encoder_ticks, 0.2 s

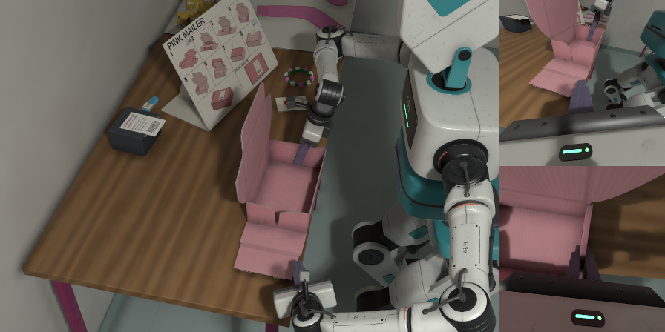R joints 75 30 -80 123 -114 102 99, 396 -97 38, 24 -5 -97, -18 -98 1, 9. L joints 70 84 -96 92 -22 68 -94, 389 297 55, 9 -89 -44, -96 -20 21, 0. Torso joints 251. Base. Camera 438 1169 1247, 6 -71 -70, -100 -8 0
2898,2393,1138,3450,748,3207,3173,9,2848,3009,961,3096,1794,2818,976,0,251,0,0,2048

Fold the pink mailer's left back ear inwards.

2948,2396,1118,3454,788,3190,3187,6,2793,2990,943,3037,1861,2843,747,0,251,0,0,2048
